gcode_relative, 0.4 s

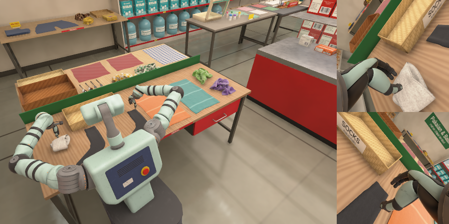R 602 -370 847, 0 0 -100, 100 0 0, 50, tips 13 8 105, 17 71 105, 4 71 106. L 665 183 835, -20 5 -98, -95 23 20, 22, tips 13 -22 104, 18 -57 105, 3 -57 105. Base. Camera -524 226 1814, 59 -50 -64, -65 -76 0

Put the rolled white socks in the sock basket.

T1 G91 G1 X0.0 Y0.0 Z0.0 A0.0 B0.0 C0.0 S50.4
T2 G91 G1 X-12.8 Y6.6 Z5.1 A-1.5 B-7.0 C0.1 S62.7
T2 M100 (thumb) -0.2 22.8 0.1
T2 M100 (index) 0.1 -22.7 0.1
T2 M100 (middle) -0.1 -21.6 0.1
